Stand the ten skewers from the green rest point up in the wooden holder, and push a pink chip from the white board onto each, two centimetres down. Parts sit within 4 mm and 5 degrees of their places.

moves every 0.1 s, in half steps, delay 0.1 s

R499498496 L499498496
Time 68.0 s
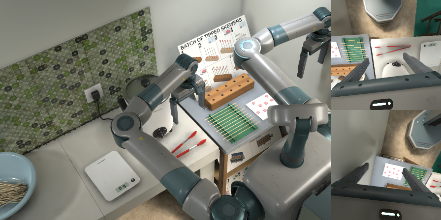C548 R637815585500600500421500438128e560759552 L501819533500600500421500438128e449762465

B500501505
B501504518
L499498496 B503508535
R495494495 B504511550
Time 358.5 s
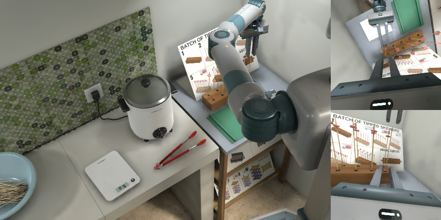C548 R580864625469505595595500531026e657846499 L579826629499600500405499470020e536751556

hold
hold
hold
R499498502 L499502498499498498494
R498500507 L499508498
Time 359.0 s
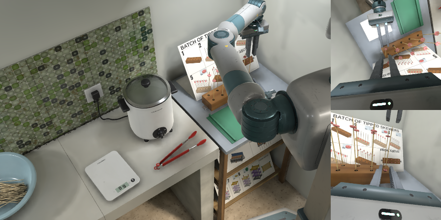C548 R580864624469505595595500531026e658846498 L579826629499600500405499470020e535750556

R494500514 L499516498
R493502521 L501522496
R492502523 L501526496
R492504523500498500500 L501526496
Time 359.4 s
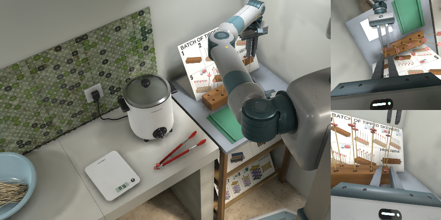C548 R579865627469505595595500531026e657845501 L579828629500600500405500469014e535752556

R493504519 L499522496
R496502516 L499514498
R498500507 L499506498
hold
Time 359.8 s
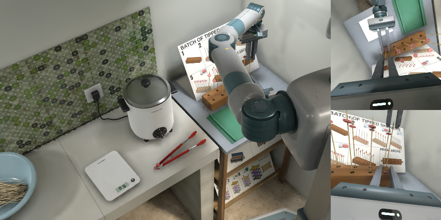C548 R578866631469505595595500531026e656845505 L579833629500600500405500469014e536754555

hold
hold
L499498496502500499486
hold
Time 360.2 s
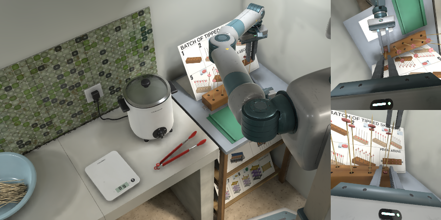C548 R578866631469505595595500531026e656844506 L579833629500600500405500469014e536755555

L499494496
L501488498
L501480498
L499472498
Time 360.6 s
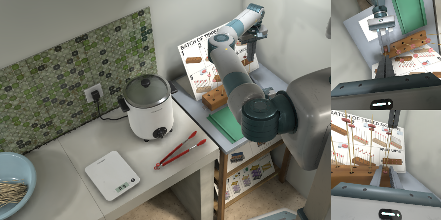C548 R578866631469505595595500531026e656844506 L579833629500600500405501469002e535754555

L499468498
L499468498
L499474498
L499480498
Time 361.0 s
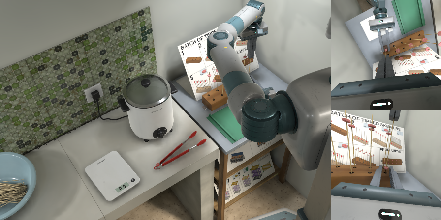C548 R578866631469505595595500531026e656844506 L579828629501600500405501469002e535752555

L499486498
hold
hold
hold
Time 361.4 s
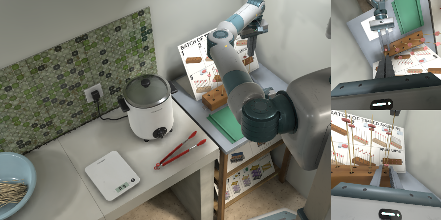C548 R578866631469505595595500531026e656844506 L579825629500600500405501469002e534750556

R499498502500500500496
R499500504
R499500502500500500496
R500500500
